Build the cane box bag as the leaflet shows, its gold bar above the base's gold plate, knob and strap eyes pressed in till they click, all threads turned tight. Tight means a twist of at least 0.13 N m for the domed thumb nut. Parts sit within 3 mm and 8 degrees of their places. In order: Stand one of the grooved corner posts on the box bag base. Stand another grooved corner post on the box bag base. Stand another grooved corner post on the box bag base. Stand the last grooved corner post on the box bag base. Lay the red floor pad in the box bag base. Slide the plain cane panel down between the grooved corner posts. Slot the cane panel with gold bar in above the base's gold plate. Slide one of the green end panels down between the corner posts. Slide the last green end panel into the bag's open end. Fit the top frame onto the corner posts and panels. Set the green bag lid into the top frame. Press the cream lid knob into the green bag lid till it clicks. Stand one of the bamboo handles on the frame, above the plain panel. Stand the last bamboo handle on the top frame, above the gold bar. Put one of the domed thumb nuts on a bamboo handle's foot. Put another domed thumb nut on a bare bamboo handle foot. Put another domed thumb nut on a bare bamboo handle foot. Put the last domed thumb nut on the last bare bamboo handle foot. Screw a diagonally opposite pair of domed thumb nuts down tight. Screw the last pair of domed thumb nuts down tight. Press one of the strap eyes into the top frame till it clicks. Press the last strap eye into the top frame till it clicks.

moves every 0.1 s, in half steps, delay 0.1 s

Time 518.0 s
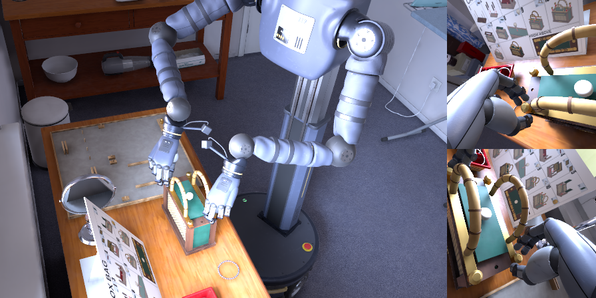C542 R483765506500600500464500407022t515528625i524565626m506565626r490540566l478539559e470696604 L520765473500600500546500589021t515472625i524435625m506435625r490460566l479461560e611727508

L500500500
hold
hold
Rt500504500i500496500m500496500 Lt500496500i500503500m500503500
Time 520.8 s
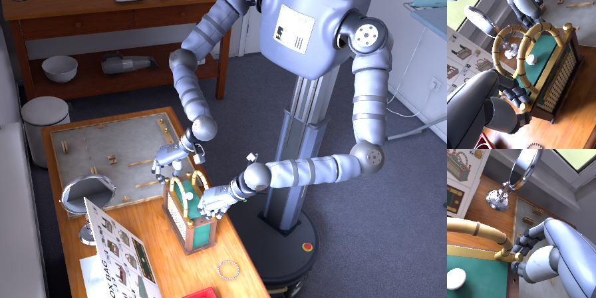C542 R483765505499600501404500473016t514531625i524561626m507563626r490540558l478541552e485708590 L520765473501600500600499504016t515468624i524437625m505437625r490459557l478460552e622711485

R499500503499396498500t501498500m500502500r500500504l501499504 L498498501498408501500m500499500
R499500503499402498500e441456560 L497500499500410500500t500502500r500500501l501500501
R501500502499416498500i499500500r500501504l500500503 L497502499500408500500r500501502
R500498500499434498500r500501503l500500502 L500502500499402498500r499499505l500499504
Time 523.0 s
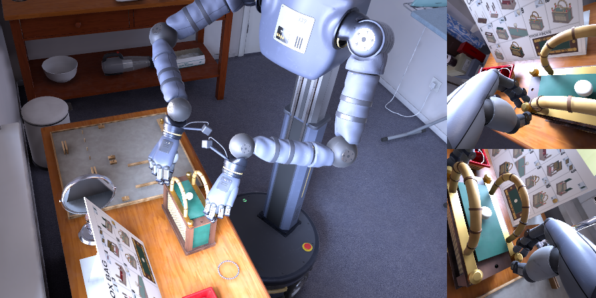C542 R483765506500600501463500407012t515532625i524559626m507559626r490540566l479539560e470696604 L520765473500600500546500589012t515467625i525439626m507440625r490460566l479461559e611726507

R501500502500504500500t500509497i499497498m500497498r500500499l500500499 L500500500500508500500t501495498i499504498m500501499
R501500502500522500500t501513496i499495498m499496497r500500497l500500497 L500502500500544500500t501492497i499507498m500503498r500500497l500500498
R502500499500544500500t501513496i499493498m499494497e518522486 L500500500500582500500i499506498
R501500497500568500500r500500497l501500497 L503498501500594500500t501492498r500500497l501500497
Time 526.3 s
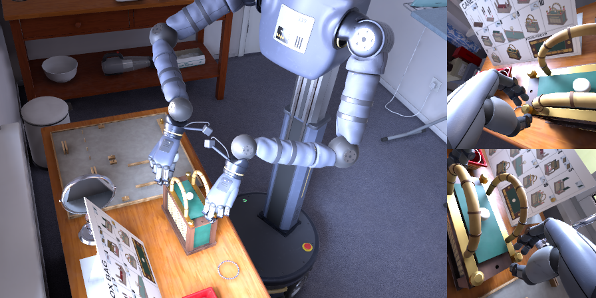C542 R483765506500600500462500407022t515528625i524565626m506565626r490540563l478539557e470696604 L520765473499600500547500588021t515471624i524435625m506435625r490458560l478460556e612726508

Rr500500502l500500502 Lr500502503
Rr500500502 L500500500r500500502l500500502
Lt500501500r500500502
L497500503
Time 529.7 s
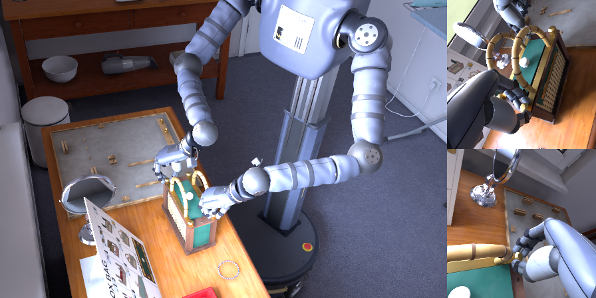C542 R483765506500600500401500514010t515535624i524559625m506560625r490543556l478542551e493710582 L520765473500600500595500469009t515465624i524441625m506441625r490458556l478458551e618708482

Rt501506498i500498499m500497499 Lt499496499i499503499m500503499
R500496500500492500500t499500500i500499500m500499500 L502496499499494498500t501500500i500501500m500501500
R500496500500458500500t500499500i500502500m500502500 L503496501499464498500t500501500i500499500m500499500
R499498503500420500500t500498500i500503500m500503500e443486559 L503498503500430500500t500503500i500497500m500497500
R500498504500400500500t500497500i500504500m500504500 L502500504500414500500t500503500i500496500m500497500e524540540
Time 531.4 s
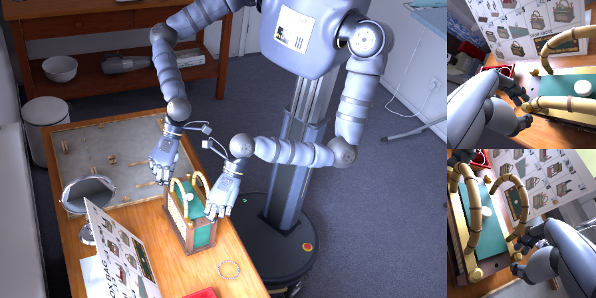C542 R483765506500600500464500407020t515529625i524565625m506564626r490540566l479539559e470697604 L520765473500600500545500589020t515471624i524436626m506436625r490460565l478461558e611726507

R501502502 L496502502l500500501
L498502501i499499500l500500501
hold
hold
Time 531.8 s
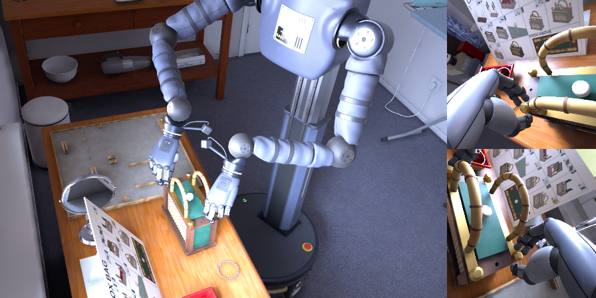C542 R483765506500600500464500407020t515529625i524565625m506564626r490540566l479539559e470697605 L520765473500600500546500589021t515471624i523435626m506436625r490460566l479461560e611726507

hold
Rt500506500i500495500m500495500 L500500500t500496500i500505500m500504501
hold
Rt500506500i500495500m500494500 Lt500496500i500506500m500505500
Rt500506500i499500500m500499500 Lt500496500m500499499
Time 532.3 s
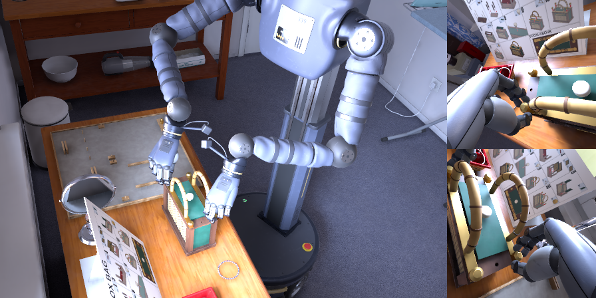C542 R483765506500600500464500407012t515534625i524561626m506560626r490540566l479539559e470697605 L520765473500600500546500589013t515468624i523439626m506439626r490460566l479461560e611726507

Rt500504499i499498499m500498499 Li500500499
R501500502500506500500t501508497i499496499m500497498r500500499l500500499 L501500502500508500500t499500500i500503499m500502499
R500500500500524500500t501511496i499493498m500494497r500500497l501500497 L500500500500544500500t500497498i499505498m500505499r500500499l500500499
R500500500500544500500t501511496m500493497e518520486 L502500499500582500500t501492497i499507498m500507498r500500497l501500497
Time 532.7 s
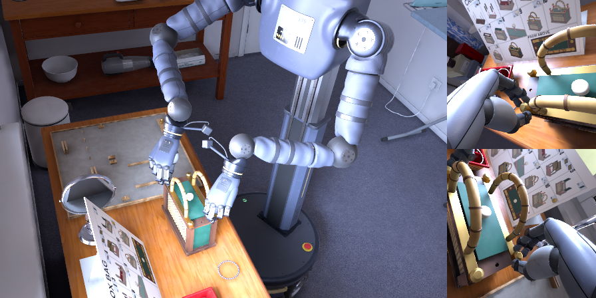C542 R483765506500600500457500410010t515536624i524561626m506560625r490540564l479539558e471698604 L520765473501600500557500582012t515467624i524441625m506439625r490460566l479461559e614725504

R502500499500566500500r500500497l501501497 L504498498500594500500t501490497
R502500499500584500500m500495498r500500497 L504498498501592502500t500490497i499506498r500500497l501499497
R500498500500598500500r500500497l500500498e555540441 L502500499501592502500r500500497
R500498500501604502500r500500497l500500498 L502498499501592502500r500500497l500500498
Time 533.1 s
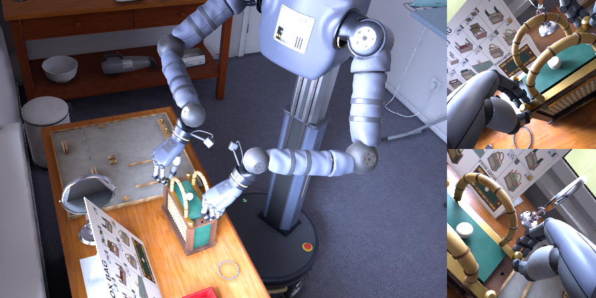C542 R483765506501600499414500450009t515536624i524560625m506559625r490540561l479540555e480706596 L520765473501600500597499526010t516465624i524441625m506440625r490460562l479460556e622715489

R499500498503604501500 L501498497502590499500r500500497l500500498
R500498500503598501500r500501497l500501498e565514424 L501498497502584499500
R501498502501562502500 L501498497501556502500t499491497r500499497l500499498
R501498502501524502500
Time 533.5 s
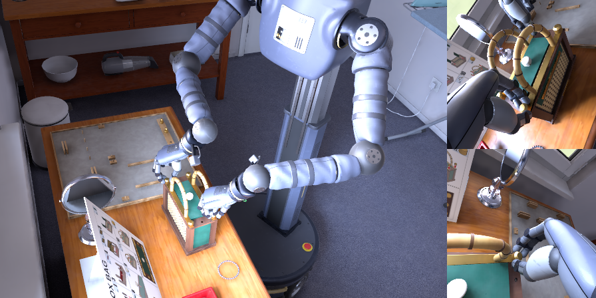C542 R483765506500600500401500513009t514535624i524560625m506559625r491541557l479541552e493710582 L520765473501600500595499470010t516465624i524441625m506440625r491460559l479460553e618707481

R499498503t502512496r499501499l500501499
Lr499499499l500499498
L500498500
Rt501506498i499498499m500498499 Lt499496499i500503499m500503499l500500499
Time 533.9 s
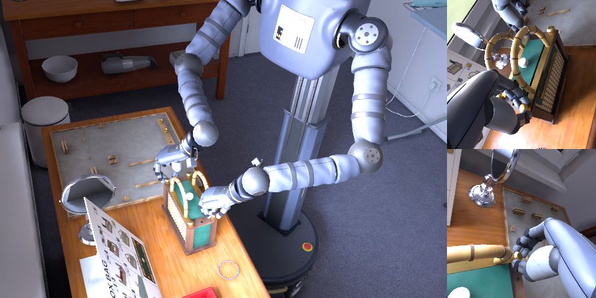C542 R483765506500600500401500516009t515535624i524560625m506559625r490542556l478542551e493710581 L520765473500600500595500468010t516465624i524441625m506440625r490459557l478458551e618707481

R498498501500498500500t499500500i500500501m500501500r501500500 Lt500499500i500501500m500501500r501501501l500501501
R498498501500474500500t500499500i500502500m500502500 L501498502500480500500t500501500i500499500m500498500
R498498501500432500500t500498500i500503500m500503500 L501498502500444500500t500503500i500497500m500497500e526532530
R499500503499404498500t500497500i500504500m500504500 L501500502500418500500
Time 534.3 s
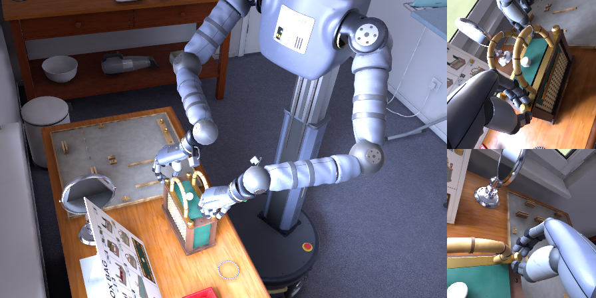C542 R483765505499600500400499492014t515532625i524562625m506561625r491542557l478542551e489709586 L520765472500600500599500487014t516467624i524439625m506437625r491460558l478459552e621710483

R500500504499394498500t500497500i500503500e428470576 L500500504500408500500
R501500502500396500500m500502500 L499498503498408501500e495554565
R503500501499400498500r499500503l500500502 L498500501497410499500
R502500499499414498500r499499504l500498505 L499502498499408498500i499498500m500499500r500500501l501500502
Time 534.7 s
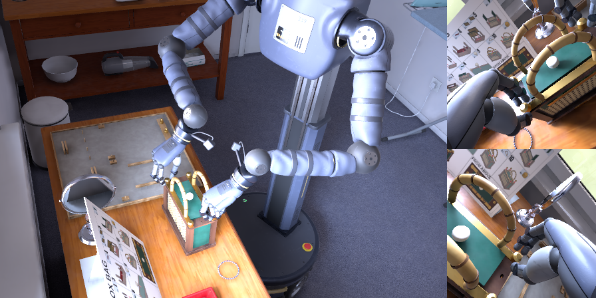C542 R483765506500600501433500426020t514529625i524564625m506564625r491542557l478542552e475702601 L520765473500600500585500552017t516469624i524438625m506436625r491460558l478459552e621721496

R500498500499432498500l500499503 L498500501499402498500t500501500r499500503l501501504
R501500502499454498500r500499505l501498505 L499500503497420499500t499502500r499500504
L499500503497460499500i500499500r500501503l500500503
R502500499r500500504 Lr500500502l500500503
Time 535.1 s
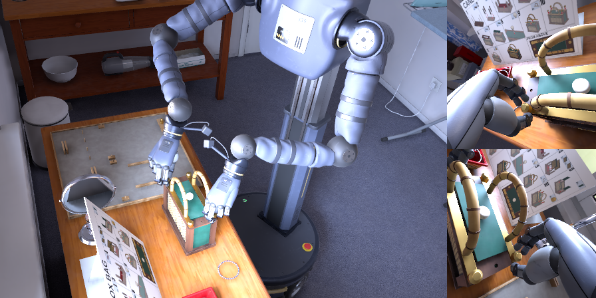C542 R482765506500600500463500407020t514529625i524565625m506564625r490540563l479539558e470697605 L520765473500600500546500589020t515470624i523436625m506436625r490460562l479460556e611727509

Rr500500502l500500502 Lr500500502l500500502
Rr500500502 Lr500500502l500500502
Lr500500502
Rt501506500i500496500m500496500 Lt500497501i500504500m500504500r500500502l500501501
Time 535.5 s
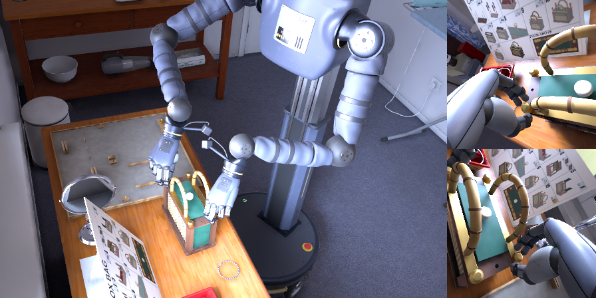C542 R483765506500600500463500407020t514529625i524565625m506564625r490540566l479539560e470697605 L520765473500600500546500589020t515471624i523435625m506436625r490460564l479460559e611727509

R501500502500498500500t501507500i500495500m500495500 Li500505500m500505500
Rt500507500i500495500m500495500 Lt500496500i500505500m500505500
Rt500501500i500499500 Lt500494500i500501500m500505500
R500500500t501505498i499497499m500498499r500500499l500500499 Lm501500500
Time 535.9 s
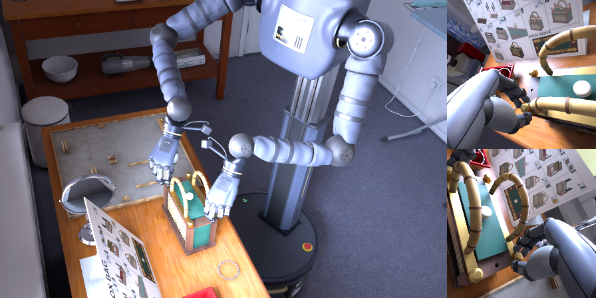C542 R483765506500600500464500407012t515534625i524561626m506560626r490540566l479539560e470697605 L520765473500600500546500589012t515467625i524439626m506441626r490460566l478461559e611727509

Rt501510496i499496498m500497498r500500497l500500497 Lt500497499i500503499m500501499
R500500500500504500500l501500497 L501502502500508500500t500494497i499506498m500504498r500499498l501499499
R500500500500522500500i499495498m499496498r500500497e506508493 L500502500500544500500t501493497r500500497l501500497e534486464
R500498500500544500500i499495499r500500497l501501498 L500500500502580499500t501493498i499506499m500505498l501500497
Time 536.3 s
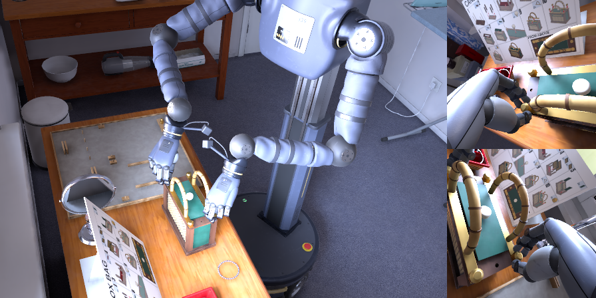C542 R482765506500600500457500410011t515535624i524561625m506560625r490540563l479539557e471698604 L520765473501600500558500581010t515466624i524440625m506441625r490460564l479461558e614726505

R502498499500568500500r500500497l500500498 L502498499503592501500t500491498i499506499r500500497
R501498497500586500500t502509498r500500497l500500498 L502498499501592502500t500490497m500505498r500500497l500500498
R501500497501596502500t502510498r500500497l500500498e555538440 L503500501501592502500t499489497i499507498r500500497l500500498
R500500500501604502500t503512497m500496499l500501498 L501500502503592501500r500500497l500499498
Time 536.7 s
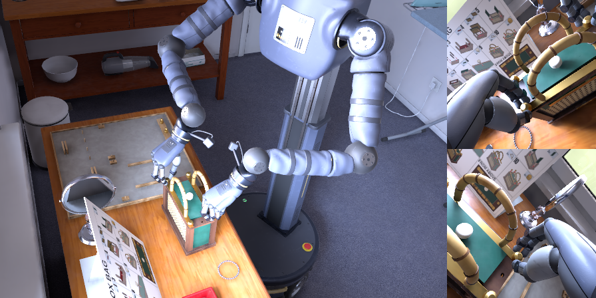C542 R483765506501600500414501450010t514535625i524560625m506560625r490540559l479540554e480706596 L520765473501600499597499526009t516465624i524440626m506442625r491460560l479461555e622716490

R500498500501606502500t503513496i499494498m500495498r500501498l500501498 L500498500503592501500r500500497l501499498
R500500500501600502500l500501498e569514423 L499498498501586502500r500499498l500499498
R502500499503562501500r500501498 L499498498501556502500
R500498500503522501500t502512496r500501499l500501499
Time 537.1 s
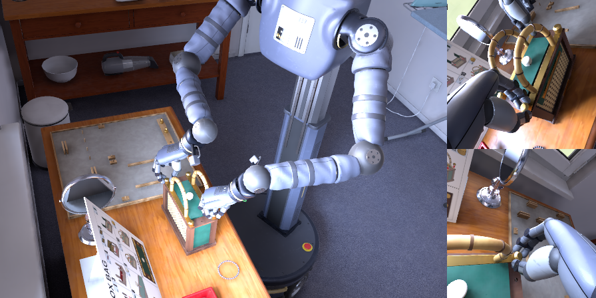C542 R483765506500600500401500513010t515535625i524560625m506559625r490541557l478541552e493710582 L520765473500600500595500469009t516465624i524440626m507442625r491459558l479460553e618708482

R499498503500504500500t502510497i499494498m500497499 Lr499499499l500499499
Rt501508497i499495498r499502499
hold
Rt501510497 Lr500499499l500499499
hold
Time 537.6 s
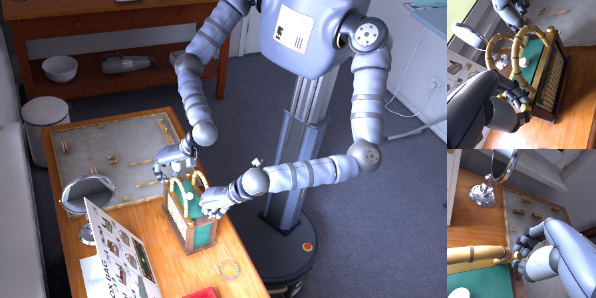C542 R483765506500600500401500515010t515535624i524561625m506559625r490543556l478542551e493710581 L520765473500600500595500468009t516465624i524441626m507442625r490458556l478458551e618708482

L502498499
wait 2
Rt501507498i499496499m500498499 Lt499493497i499505498m500504498r500499500
R500498500500492500500t500502500i500499500m500499500 L502498499500494500500t500497499i500502499m500501499
R500498500500458500500t500499500i500501500m500501500 L503498501500464500500t500501500i500499500m500499500r500501500
R500498500500420500500t500498500i500502500m500502500 L501498502499430498500t500502500i500498500m500498500r500501500
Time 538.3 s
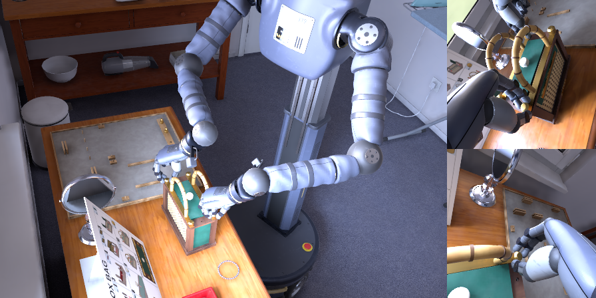C542 R483765506500600500400500509012t515534625i524561625m506559625r490543556l478542551e491710584 L520765472500600500596500473010t516465624i525439626m507441625r490457556l478458551e620708482

R502500504500400500500t500497500i500504500m500504500e429478574 L500500504499414498500t500503500i499497500m500497500
R500500504499394498500t500497500m500504500 L500500504500410500500t500504500i499497500m500497500e509550553
R499500503499398498500t500497500i500501500r500499501l500499501 L499500503498408501500t500504500i499497500m500496500r500500503l500502503
R500500500499406498500r500499502l500500503 L498500501498408501500t499503500m500498500r500501503l500501503
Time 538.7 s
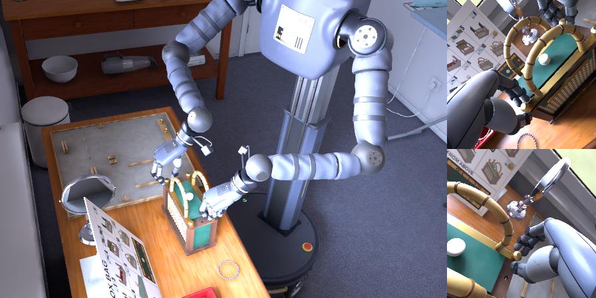C542 R482765506500600501420500440019t515530625i524565625m506563625r490543556l478542551e477704599 L520765473500600501593499536018t516469624i524436626m507437625r490458556l478458551e622718492

R502500499499422498500r500498506l500499503e459460537 L498500501500406500500i500500499r500501507l501502505
R502498499497440499500r500499504l501497504 L501502502499406498500l500501503
R500500500497466499500i500501500m501501500l501498504 L501502502499436498500
R501500502499488498500r500498503l500500503 L499502503499476498500r500500502l500500502
